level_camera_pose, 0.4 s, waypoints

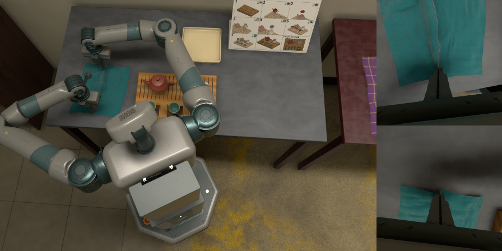R -454 1442 805, 0 100 0, 99 0 -15, 2. L -487 1440 575, 0 100 0, 99 0 -14, 2. Base. Camera 2264, -2 95 32, 100 2 0
R387860451500600500599500485002 L378860394500600500599500486002 B500500500

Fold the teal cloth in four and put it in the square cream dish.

R382840451500600500599500485000 L373840394500600500599500486004
